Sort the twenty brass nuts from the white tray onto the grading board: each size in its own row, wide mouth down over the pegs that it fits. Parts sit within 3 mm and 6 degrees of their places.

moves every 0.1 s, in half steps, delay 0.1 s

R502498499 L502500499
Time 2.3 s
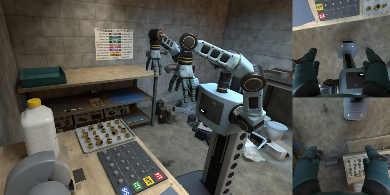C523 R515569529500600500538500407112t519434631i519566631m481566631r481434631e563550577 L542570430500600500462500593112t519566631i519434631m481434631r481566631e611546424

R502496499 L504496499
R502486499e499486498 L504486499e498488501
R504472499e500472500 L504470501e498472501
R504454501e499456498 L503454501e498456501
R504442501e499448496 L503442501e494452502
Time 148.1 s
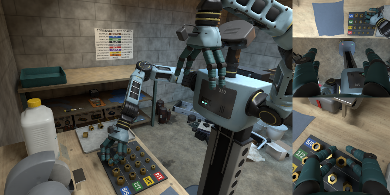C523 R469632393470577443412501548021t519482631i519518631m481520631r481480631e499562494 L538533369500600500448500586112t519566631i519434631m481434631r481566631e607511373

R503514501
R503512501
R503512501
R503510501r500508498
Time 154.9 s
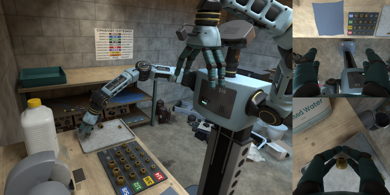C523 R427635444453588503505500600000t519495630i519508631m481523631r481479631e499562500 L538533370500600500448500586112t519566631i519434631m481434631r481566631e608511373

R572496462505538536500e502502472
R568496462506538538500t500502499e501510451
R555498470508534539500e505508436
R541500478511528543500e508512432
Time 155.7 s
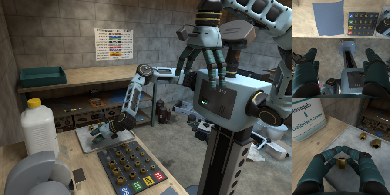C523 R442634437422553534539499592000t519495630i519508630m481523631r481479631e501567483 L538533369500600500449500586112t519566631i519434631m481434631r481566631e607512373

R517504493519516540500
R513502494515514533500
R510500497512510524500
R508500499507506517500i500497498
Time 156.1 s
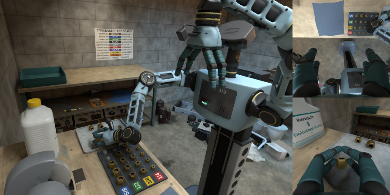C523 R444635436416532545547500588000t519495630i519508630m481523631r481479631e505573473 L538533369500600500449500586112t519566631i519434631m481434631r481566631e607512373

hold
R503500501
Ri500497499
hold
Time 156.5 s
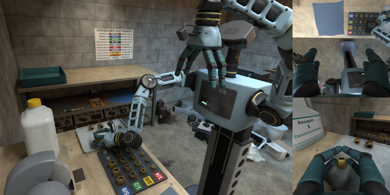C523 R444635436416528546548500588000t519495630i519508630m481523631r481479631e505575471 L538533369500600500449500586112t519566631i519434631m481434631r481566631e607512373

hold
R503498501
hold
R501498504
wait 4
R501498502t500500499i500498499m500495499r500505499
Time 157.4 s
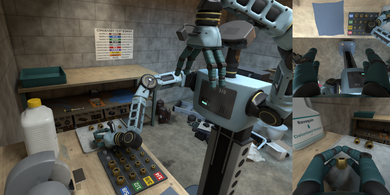C523 R444635436416528546548500588000t519495630i519508630m481523631r481479631e505575471 L538533369500600500449500586112t519566631i519434631m481434631r481566631e607512373

Rt500492500i500505500m500498499r500501499
R499498503t500481501i500516501m500503500r500495500
R499496504499498498500t500478501i500520501m500505500r500493500
R501478504498494492500m500505500r500493500
R504462501493486485500t500492500i500509500r500496500
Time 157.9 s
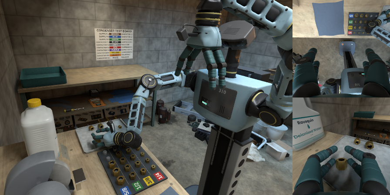C523 R444635436416528546548500588030t519476631i519522631m481526631r481475631e505573473 L538533369500600500449500586112t519566631i519434631m481434631r481566631e607512373

R503462501488476476500
R503474503485468467500
R501486504485464459500
R499494503486462456500
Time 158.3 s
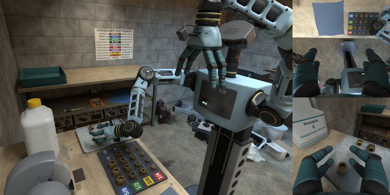C523 R444630436415544531534500594040t519472631i519528631m481528631r481472631e501563485 L538533369500600500449500586112t519566631i519434631m481434631r481566631e607512373

R498496501490460455500
R498498501492460454500
R499500498494464460500
R501504497495470466500
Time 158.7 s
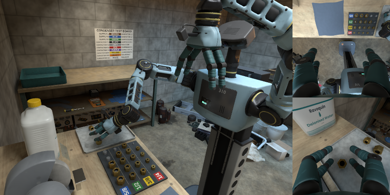C523 R444630435426566509511499599040t519472631i519528631m481528631r481472631e499559499 L538533369500600500448500586112t519566631i519434631m481434631r481566631e607512373

R501508497497478476500
R501510497499486484500
R500508500499492492500
hold
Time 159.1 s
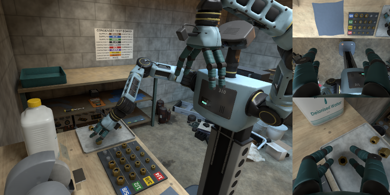C523 R444632435435576499499500600040t519472631i519528631m481528631r481472631e499559503 L538533369500600500448500586112t519566631i519434631m481434631r481566631e607512373

R503500501
hold
hold
R501498504500488500500t500501500i500499500m500499500r500501500
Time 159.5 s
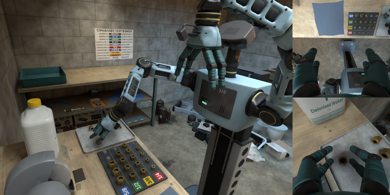C523 R444632435436577499498500600040t519472631i519528631m481528631r481472631e499559503 L538533369500600500449500586112t519566631i519434631m481434631r481566631e607512373

R499498504500474500500
R498498507500466500500
R498500507500468500500
R499498504498474501500e501510531
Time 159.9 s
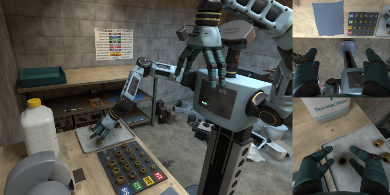C523 R444632435437577490483500599039t519473631i519527631m481528631r481473631e500559509 L538533369500600500449500586112t519566631i519434631m481434631r481566631e607512373

R501498502498482501500
R501498502500490500500e499516517
Re499508504
R502498499500498500500
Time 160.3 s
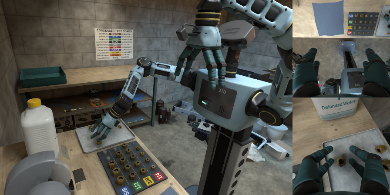C523 R443632435438577483473500596038t519473631i519527631m481528631r481473631e500561513 L538533369500600500448500586112t519566631i519434631m481434631r481566631e607511373

hold
hold
R503518501t500505500i500495500m500495500r500505500
R500534500
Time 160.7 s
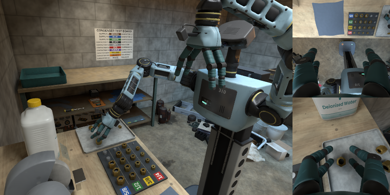C523 R443632435438577483473500596038t519473631i519527631m481528631r481473631e500561513 L538533369500600500449500586112t519566631i519434631m481434631r481566631e607511373

R500532500t500505500i500495500m500495500r500505500
R502516499t500505500i500495500m500495500r500505500
Rt500501500i500499500m500499500r500501500
Rt500507498i500489497m500490497r500511497
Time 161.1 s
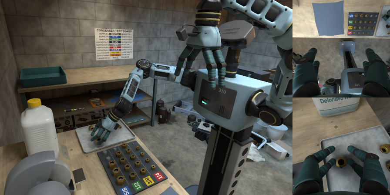C523 R443637435439577483473500596028t519478631i519522631m481522631r481478631e499563511 L538533369500600500449500586112t519566631i519434631m481434631r481566631e607511373

Rt500514495i500479492m500479492r500522492
R503494501t500517493i500474488m500474489r500527488
R502472499t500511496i500483493m500478492r500522491
R505448494500496500500t500490504i500513506m500500501r500500501
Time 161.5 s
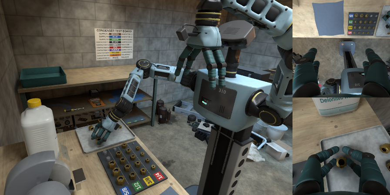C523 R443636435438577483473500596000t519492627i519504625m481519630r481482631e499563512 L538533369500600500449500586112t519566631i519434631m481434631r481566631e607511373

R517442476500484500500i500515506m500500501
R530452457500468500500m500499501r500500501
R538472442500458500500r500501500
R540486435500452500500m500497500
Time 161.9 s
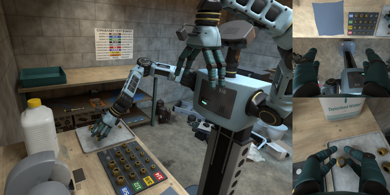C523 R446628431441577476462500592019t519482631i519517630m481521632r481480632e500560513 L538533370500600500449500586112t519566631i519434631m481434631r481566631e607511373

R542496434500452500500r500502499
R542498434498452501500m500497499e498494482
R543498436498452501500m500497499r500503499e497496478
R543498436498452501500m500496499r500503499
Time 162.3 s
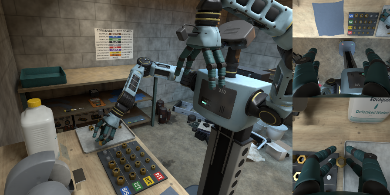C523 R452627420449577462440500580021t519481631i519518631m481520632r481479632e500559511 L538534369500600500449500586112t519566631i519434631m481434631r481566631e607511373

R543500438499452498500m500496499r500504499
R539504439499454498500m500496498r500504498
R534514447500460500500
R527522458498470501500r500505498
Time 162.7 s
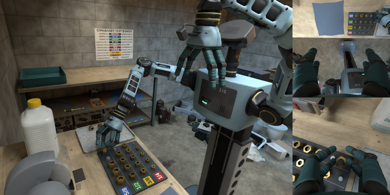C523 R460628407463577448418500558021t519481631i519518631m481520632r481480631e499560505 L538533369500600500448500586112t519566631i519434631m481434631r481566631e608511373

R520520477498482501500
R512510490m500496499
Rm500495499r500505499
hold
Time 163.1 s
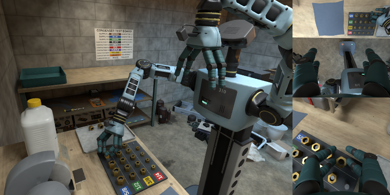C523 R463631403469577444413500548021t519481631i519518631m481520631r481480631e499562503 L538533369500600500449500586112t519566631i519434631m481434631r481566631e608511373

Rr500506499
hold
R502500499
R501504497500502500500m500494498
R501508497
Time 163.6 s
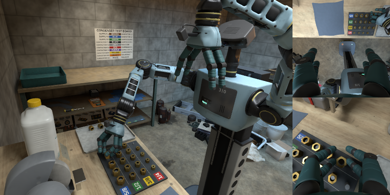C523 R463631403469577444413500549021t519481631i519518631m481520631r481480631e499562503 L538533369500600500448500586112t519566631i519434631m481434631r481566631e608511373

R502510499r500506498
R503510501
R503512501m500494498r500507498
R503514501
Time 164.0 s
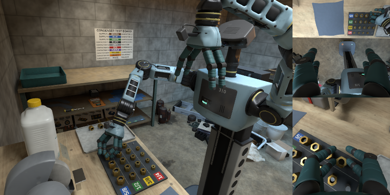C523 R463633402469577444413500549021t519481631i519518631m481520631r481480631e499563502 L538533369500600500449500586112t519566631i519434631m481434631r481566631e608511373

R503514501m500493498
R503510501
Rr500507498
hold
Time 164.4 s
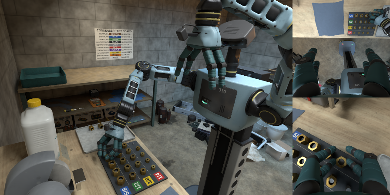C523 R463635403469577444413500549021t519481631i519518631m481520631r481481631e498564502 L538533369500600500449500586112t519566631i519434631m481434631r481566631e608511373

hold
Rt500489500i500511500m500504499r500496499
R503494501500502500500m500506499r500494499
R501474508500506500500m500508499r500492499
R495452518500514500500i500505500m500507500r500493500
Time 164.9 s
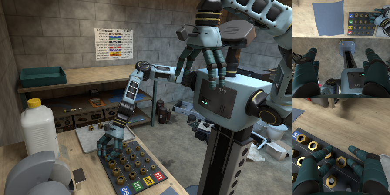C523 R463634403468577444413500550040t519471631i519527631m481524630r481476630e499563502 L538534369500600500448500586112t519566631i519434631m481434631r481566631e608511373

R487454540500530500500m500505501r500495501e505470523
R481470559500544500500m500503501r500497501
R474488571500554500500
R472494576500558500500r500499500
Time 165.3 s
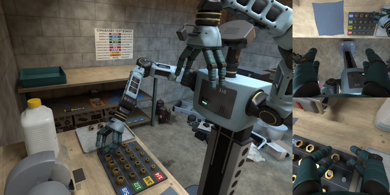C523 R459628411457577452427501568043t519470631i519529631m481529631r481471631e499559508 L538533369500600500449500586112t519566631i519434631m481434631r481566631e607511373

R472498578501560502500
R474498577497560505500
R476500577497560509500
R476500577496560514500
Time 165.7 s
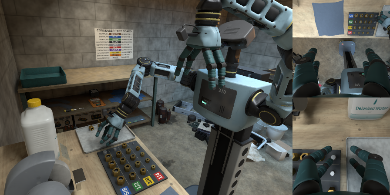C523 R454628425441575469455501589043t519470631i519529631m481529631r481471631e500560513 L538533369500600500449500586112t519566631i519434631m481434631r481566631e607511373

R478500576497558518500
R477498574496558520500e499502496
R479498574498558520500e498506492
R479498572500558519500e496504482
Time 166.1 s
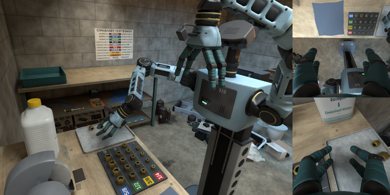C523 R449628439427567490487501599043t519470631i519529631m481529631r481471631e500561514 L538533369500600500449500586112t519566631i519434631m481434631r481566631e607511373

R479500574502558518500
R479500572504558518500
R481502571504558520500
R480500569506558519500
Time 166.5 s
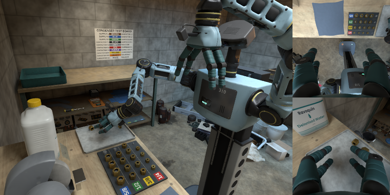C523 R446628450422561513517500599043t519470631i519529631m481529631r481470631e500562512 L538533369500600500449500586112t519566631i519434631m481434631r481566631e607511373

R481500571508558518500
R480500569509558516500
R481504565509554516500
R481508559511550513500
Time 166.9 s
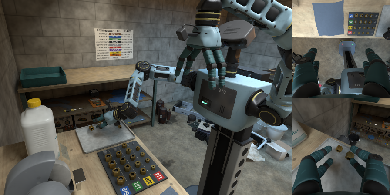C523 R441628464426550545552500585043t519470631i519529631m481529631r481470631e498566506 L538533369500600500449500586112t519566631i519434631m481434631r481566631e607511373

R485514547509540510500
R492518534507528508500
R497516518504516505500
hold
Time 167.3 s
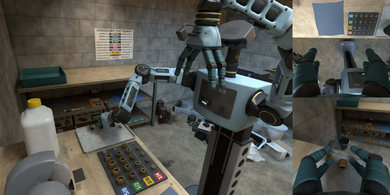C523 R439630471434544561568500573043t519470631i519529631m481529631r481470631e498570502 L538533369500600500449500586112t519566631i519434631m481434631r481566631e607511373

hold
hold
R503522503500502500500t500505500i500496500m500495500r500505500
R502544506
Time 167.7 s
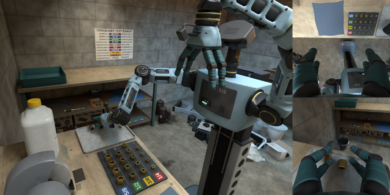C523 R439631471435544562569500573043t519470631i519529631m481529631r481471631e498570501 L538533369500600500449500586112t519566631i519434631m481434631r481566631e607511373

R502544506500504500500t500505500i500496500m500495500r500505500
R503524503500502500500t500505500i500496500m500495500r500505500
Rt500505500i500496500m500495500r500505500
Rt500505500i500496500m500495500r500505500
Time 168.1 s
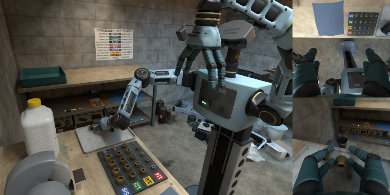C523 R439637472436544563570500571031t519477631i519524631m481523631r481477631e498574499 L538534369500600500449500586112t519566631i519434631m481434631r481566631e607511373

Rt500505500i500496500m500499500r500502500
Rt500505500i500496500r500500499
Rt500505500i500496501r500500499
Rt500505500i500496501
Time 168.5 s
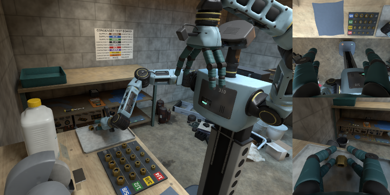C523 R439637472436544563570500571020t519483631i519520631m481523632r481477631e498574499 L538533369500600500448500586112t519566631i519434631m481434631r481566631e607511373

Rt500505500i500495500
Rt500505500i500494500r500500501
Rt500505500i500494500
Rt500505500i500494500
